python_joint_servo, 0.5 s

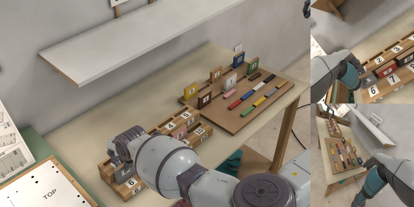R joints 11 62 39 118 88 -87 -19, 508 -531 1081, 0 0 -100, 83 55 0, 119, tips 21 -14 152, 30 130 154, 6 130 155. L joints 88 75 -79 85 83 -38 3, 752 586 882, 2 -1 -100, -99 14 -2, 10, tips 21 -42 153, 29 -72 154, 6 -72 154. Torso joints 472. Base. Camera 98 1066 1824, 53 -55 -64, -75 -66 -7
right.servo_j([0.186, 1.090, 0.686, 2.052, 1.538, -1.527, -0.338])
right.gripper.move(0.119)
right.move_thumb(0.021, -0.014, 0.152)
right.move_index(0.030, 0.130, 0.154)
right.move_middle(0.006, 0.130, 0.155)
left.servo_j([1.542, 1.307, -1.378, 1.481, 1.447, -0.659, 0.056])
left.gripper.move(0.010)
left.move_thumb(0.021, -0.042, 0.153)
left.move_index(0.029, -0.072, 0.154)
left.move_middle(0.006, -0.072, 0.154)
torso.move(0.472)
base.move(0.000, 0.000, 0.000)

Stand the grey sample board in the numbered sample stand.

left.servo_j([1.528, 1.299, -1.380, 1.471, 1.445, -0.641, 0.054])
left.gripper.move(0.000)
left.move_thumb(0.023, -0.056, 0.149)
left.move_index(0.029, -0.062, 0.150)
left.move_middle(0.006, -0.067, 0.152)
